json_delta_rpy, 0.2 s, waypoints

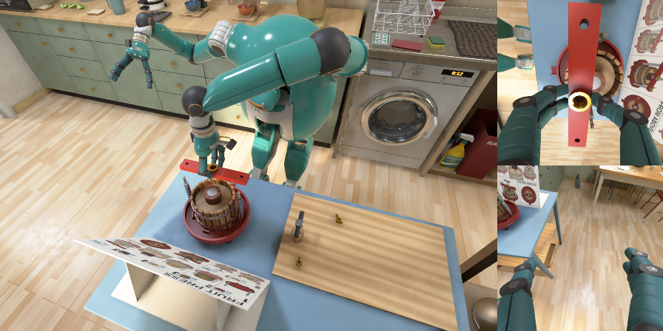R 287 -516 1064, 75 11 -65, 27 -95 16, 126, tips 0 -75 146, 12 74 147, -12 74 147. L 493 -8 1002, -1 1 -100, 99 14 -1, 28, tips 0 22 145, 12 -23 146, -12 -23 146. Base. Camera 893 357 1581, -58 -35 -73, -47 88 -5

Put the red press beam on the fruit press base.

{"right": {"position": {"x": -0.5, "y": 0.0, "z": 0.1}}, "left": {"position": {"x": 11.5, "y": 1.3, "z": 1.5}, "rotation": {"roll": -0.5, "pitch": 0.2, "yaw": 0.0}, "grip": 0.10, "thumb": {"thumb_x": 0.0, "thumb_y": -24.1, "thumb_z": -10.1}, "index": {"index_x": 0.0, "index_y": 20.0, "index_z": -7.1}, "middle": {"middle_x": 0.0, "middle_y": 20.5, "middle_z": -7.1}}, "base": {"forward": 0.0, "left": 0.1, "turn_left": 0.0}}
